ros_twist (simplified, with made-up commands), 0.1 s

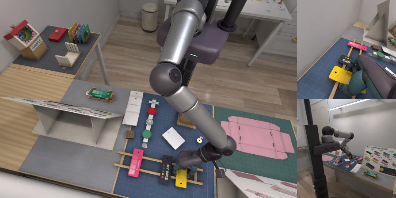R 529 266 882, 41 11 -91, 33 -94 3, 26, tips 15 18 124, 15 74 126, 6 44 65, -10 41 58, -21 40 53. Base. Camera 712 165 1644, -50 -24 -83, -49 87 4

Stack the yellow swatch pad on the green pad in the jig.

twist: {linear: {x: -0.023, y: -0.079, z: 0.075}, angular: {x: -0.03, y: -0.09, z: 0.35}}
gripper: {position: 0.012}
thumb: {thumb_x: 0.000, thumb_y: 0.000, thumb_z: 0.000}
index: {index_x: 0.000, index_y: 0.000, index_z: 0.000}
middle: {middle_x: 0.000, middle_y: 0.000, middle_z: 0.000}
ring: {ring_x: 0.000, ring_y: 0.000, ring_z: 0.000}
little: {little_x: 0.000, little_y: 0.000, little_z: 0.000}
cmd_vel: {linear: {x: 0.000, y: 0.000}, angular: {z: 0.00}}
